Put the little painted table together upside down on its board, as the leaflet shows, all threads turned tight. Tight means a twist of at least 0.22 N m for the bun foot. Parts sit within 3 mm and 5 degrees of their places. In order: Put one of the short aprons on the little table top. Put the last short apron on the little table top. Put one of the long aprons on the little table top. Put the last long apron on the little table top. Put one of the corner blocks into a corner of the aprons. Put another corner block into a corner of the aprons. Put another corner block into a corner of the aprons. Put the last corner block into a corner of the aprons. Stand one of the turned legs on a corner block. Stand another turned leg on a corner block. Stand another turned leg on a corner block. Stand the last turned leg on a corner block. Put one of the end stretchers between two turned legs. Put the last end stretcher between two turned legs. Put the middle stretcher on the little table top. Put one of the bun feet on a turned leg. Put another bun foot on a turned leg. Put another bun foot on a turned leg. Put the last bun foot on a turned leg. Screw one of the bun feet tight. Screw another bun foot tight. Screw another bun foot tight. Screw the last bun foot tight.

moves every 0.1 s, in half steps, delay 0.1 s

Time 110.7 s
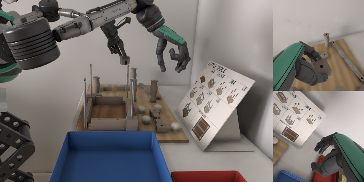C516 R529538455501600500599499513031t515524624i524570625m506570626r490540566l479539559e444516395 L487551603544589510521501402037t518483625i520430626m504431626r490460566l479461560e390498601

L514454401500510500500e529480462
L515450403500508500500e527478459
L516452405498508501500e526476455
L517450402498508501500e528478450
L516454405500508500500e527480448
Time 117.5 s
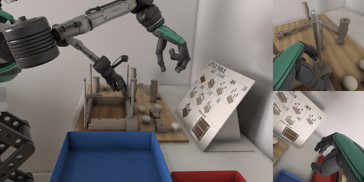C516 R528538455501600500599499513031t515524624i524570625m506570626r490540566l479539559e444515395 L492593560550587501501501400067t515502624i520417626m504421625r490460566l479461560e408527587

Li500501500
hold
Lt499502500i501501500
Lt499503500
Lt498503499
Lt498503499
L498498501t503494501i503498499m502498499
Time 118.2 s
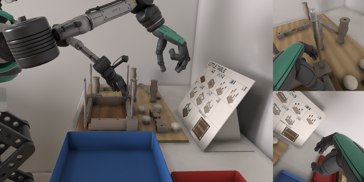C516 R528538455501600500599499513031t515524624i524570625m506570626r490540566l479539559e444515395 L492593560549587501501501400075t512508623i521418626m504418626r490460566l479461560e408527587

L494488501t504488501
L487474500t504484501
L479458498t501496501i501501500m501501500
L478442499t501489501i500506500m500506499r500499498l500500498
L485418500t500495500i500499500m500499500r500499500l500500499e489456514
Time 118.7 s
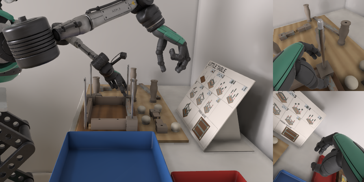C516 R529538455501600500599499513031t515524624i524570625m506570626r490540566l479539559e444515395 L490588560549587501501501400064t515495624i524416625m506416625r490460566l479461560e406525589

L494400501t500490500i500502500m500502500r500500499e491446509
L499392498t500500499i500497500m500497501r500500501l500500501e490446507
L500392500t500502500i500498500m500498500e491452504
L500390504e490452502
L498394510501504502500e484456508
